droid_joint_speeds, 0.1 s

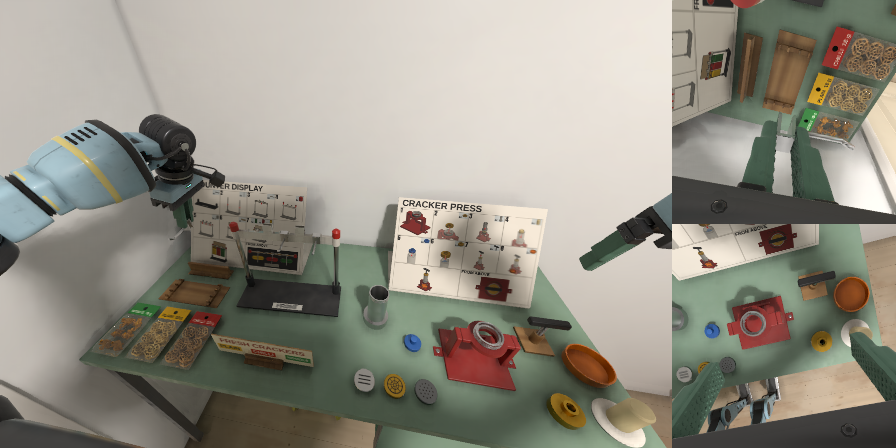R joints 94 66 -51 115 -93 108 -135, 431 -363 394, 30 -1 -95, 0 -100 1, 110. L joints 106 52 -84 74 -104 102 -69, 545 463 296, 1 24 -97, -100 -3 -2, 14. Torso joints 497. Base. Camera 128 15 637, 80 13 -59, 17 -99 0

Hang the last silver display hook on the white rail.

[0.00, 0.00, 0.00, 0.00, 0.00, 0.00, 0.00, 0.00, 0.01, -0.27, 0.15, 0.22, 0.21, 0.13, 0.56, 1.00, 0.000, 0.000, 0.000, 0.00]
